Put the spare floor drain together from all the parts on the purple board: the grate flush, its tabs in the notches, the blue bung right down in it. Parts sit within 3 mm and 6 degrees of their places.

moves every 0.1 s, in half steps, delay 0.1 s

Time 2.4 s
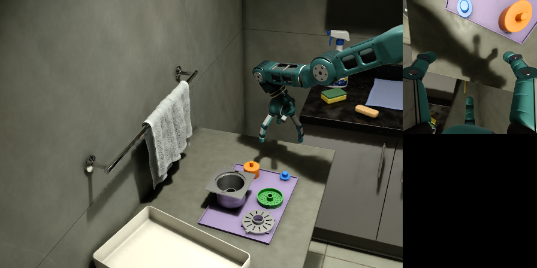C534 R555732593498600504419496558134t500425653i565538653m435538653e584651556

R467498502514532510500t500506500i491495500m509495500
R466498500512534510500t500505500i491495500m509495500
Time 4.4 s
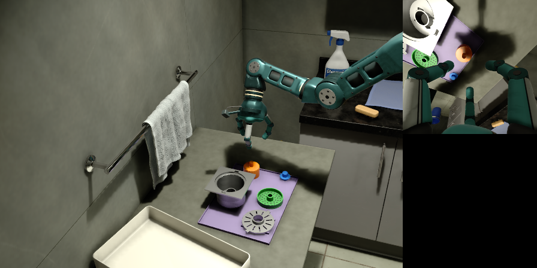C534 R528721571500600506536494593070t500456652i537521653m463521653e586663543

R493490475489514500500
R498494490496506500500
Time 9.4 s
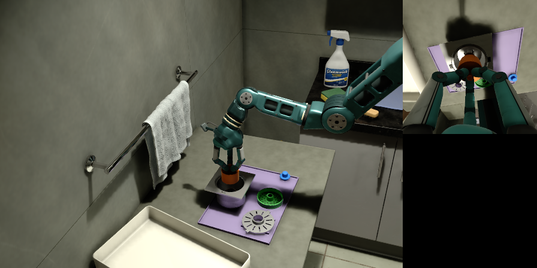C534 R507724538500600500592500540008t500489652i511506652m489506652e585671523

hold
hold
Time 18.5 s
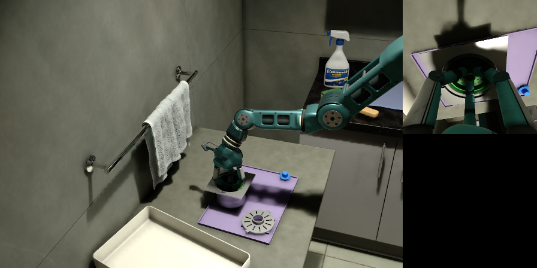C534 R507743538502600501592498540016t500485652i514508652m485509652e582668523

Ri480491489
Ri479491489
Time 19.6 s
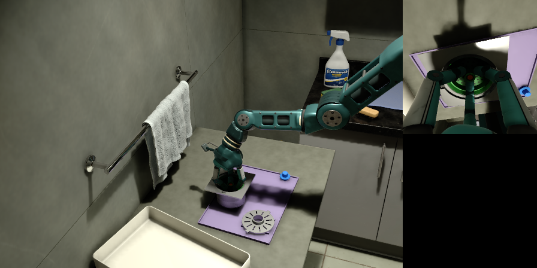C534 R507744539502600501592498540021t500482652i516509653m483510653e582668524

R502480499i501501500
R505460496t500498500i503501500m499501500
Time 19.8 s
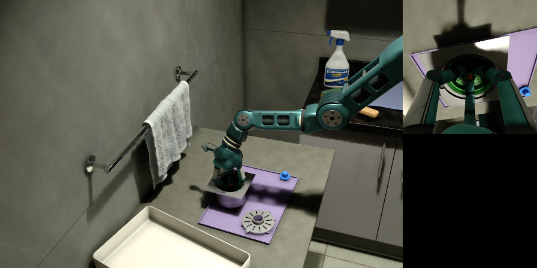C534 R507744538502600501592498540022t500481652i516509653m482510653e582668524

R517448476498500501500t500492500i507504500m494503500
R529446453t500489501i510506500m491505500
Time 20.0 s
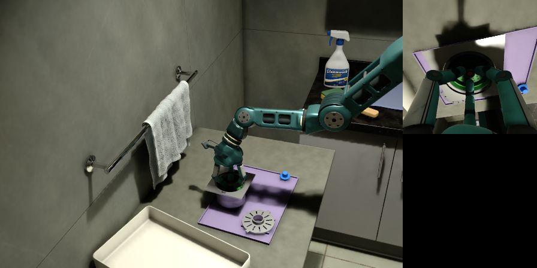C534 R507741538502600501592498540023t500481652i517510653m482511653e584670523

R545466432
R554488417500500500500t500495500i505503500
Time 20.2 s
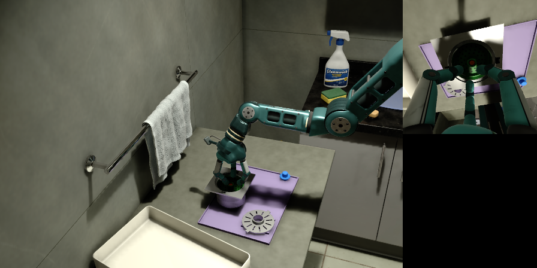C534 R509735535501600500592499540031t500476652i520512653m479512653e589673520

R557510414
R554526417500500500500
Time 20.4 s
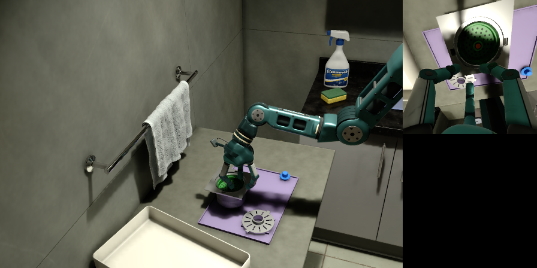C534 R516732525501600500592499540044t500470653i527515653m474515653e596678515

R545548432t500499500
R534562449498500501500
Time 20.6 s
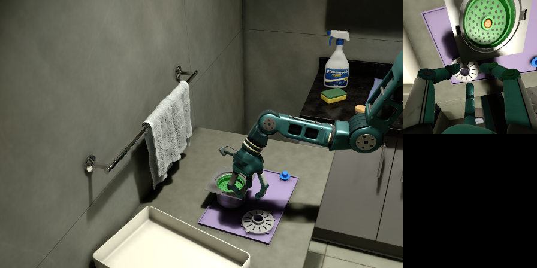C534 R522734515501600501592499540046t500469652i527516653m473516653e603681511

R519560471
R508546488
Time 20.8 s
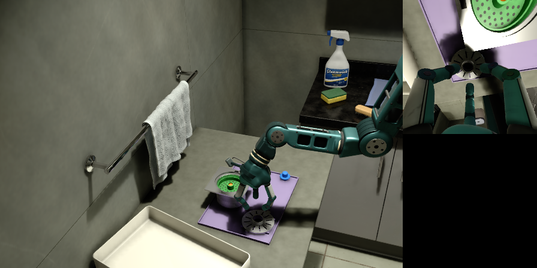C534 R525739511501600501592499540046t500469652i527516653m473516653e607683509

R501526497
R500508500501500502500
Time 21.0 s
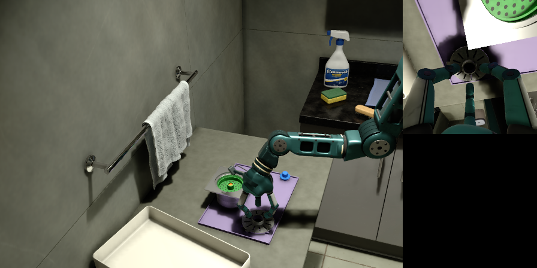C534 R527745508501600500592500540046t500469652i527516653m473516653e608683508

hold
hold
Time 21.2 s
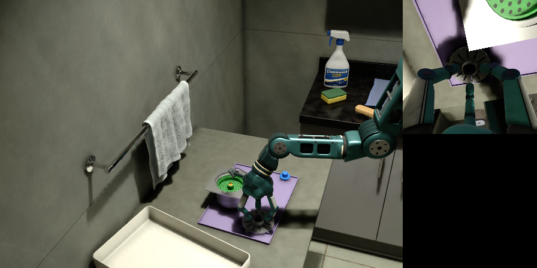C534 R527748508500600500592500540046t500469652i527516653m473516653e609683508

R498506501
R498516501
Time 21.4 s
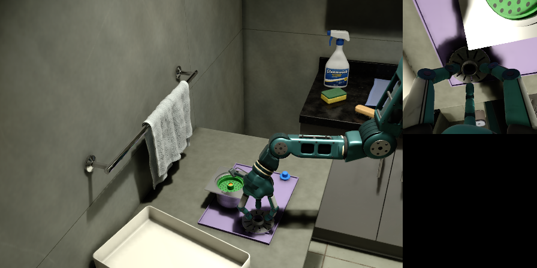C534 R527748508500600500592500540046t500469652i527516653m473516653e609683508

R498520501
R500518500
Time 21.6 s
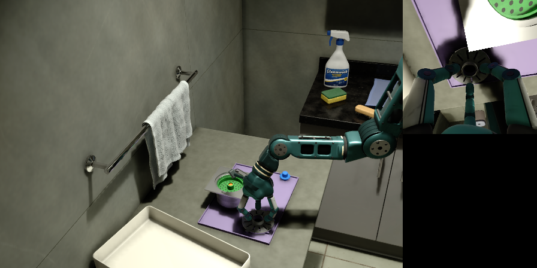C534 R527749508500600500592500540046t500469652i527516653m473516653e608683508

R500514500
R500510500t500503500i497498500m504498500
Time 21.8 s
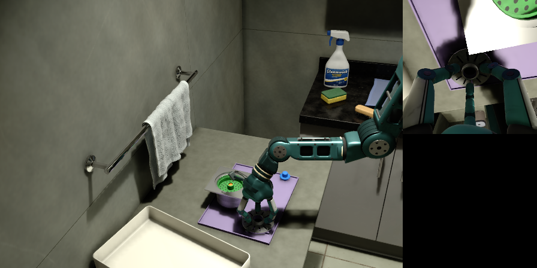C534 R527751508500600500592500540046t500469652i527516653m473516653e608683508

R500506500t500505500i495497500m505497500
Rt500505500m505497500
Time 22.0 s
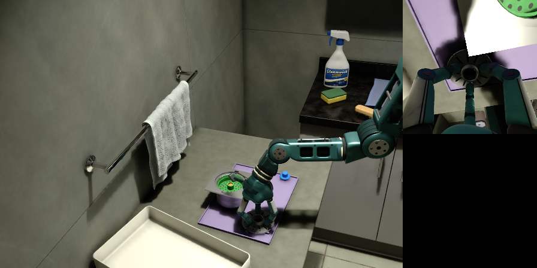C534 R527752508500600500592500540045t500469652i527515653m473515653e608683508

Rt500505500i495497500m506497500
Rt500505500i495497500m506497499
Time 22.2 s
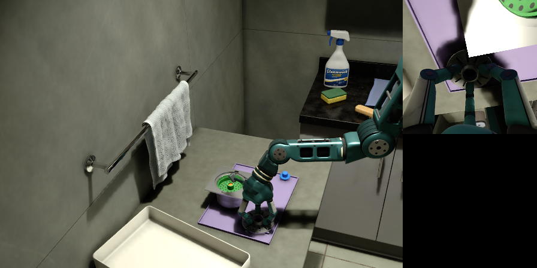C534 R527753508500600500592500540037t500473652i523513653m477513653e608683508

Rt500505500i498499500m501499499
R500502500t500508497i489494495m511493495
